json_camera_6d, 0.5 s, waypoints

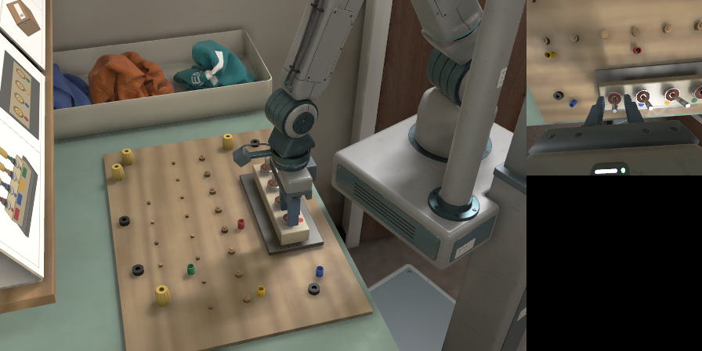R 49 68 1167, 1 77 63, -26 -61 75, 35. Base. Camera 867, 0 -78 -63
{"arm": {"position": [0.049, 0.068, 1.167], "rotation": [-0.964, 0.176, -0.198, -0.265, -0.607, 0.749], "gripper": 0.035}, "base": [0.000, 0.000, 0.000]}

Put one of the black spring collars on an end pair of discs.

{"arm": {"position": [0.039, -0.009, 1.162], "rotation": [-0.964, 0.176, -0.199, -0.265, -0.607, 0.749], "gripper": 0.032}, "base": [0.000, 0.000, 0.000]}
